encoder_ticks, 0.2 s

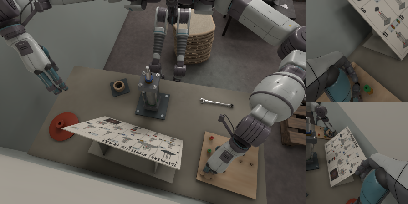R joints 135 69 -72 103 100 -78 -1, 718 -353 305, 0 0 -100, 80 60 0, 87, tips 21 4 153, 34 111 155, 10 111 155. L joints 119 53 -86 87 82 -51 5, 890 284 14, 0 0 -100, -87 49 0, 0, tips 24 -43 133, 28 -70 136, 9 -53 85. Torso joints 285. Base. Camera 999 88 789, -42 -13 -90, -16 98 -6
3584,2834,1228,3216,3186,1161,2037,87,21,4,153,34,111,155,10,111,155,3398,2651,1070,3033,2987,1466,2107,0,24,-43,133,28,-70,136,9,-53,85,285,0,0,2048

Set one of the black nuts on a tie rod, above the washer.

3584,2834,1228,3216,3186,1161,2037,87,22,4,153,34,112,155,10,112,155,3400,2652,1071,3035,2987,1463,2108,0,25,-47,132,28,-66,134,9,-54,82,285,0,0,2048
